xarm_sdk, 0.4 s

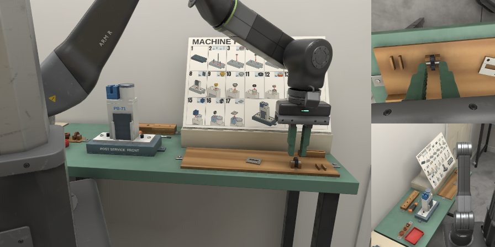R -46 -588 53, 0 0 -100, 52 85 0, 16. Camera -490 -96 303, 88 -39 -28, -40 -91 -1
arm.set_servo_cartesian([-45.8, -588.0, 52.8, -179.9, 0.1, 148.5])
arm.set_gripper_position(127)

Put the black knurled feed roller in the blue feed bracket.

arm.set_servo_cartesian([-45.9, -588.4, 41.4, -179.8, 0.2, 148.5])
arm.set_gripper_position(3)
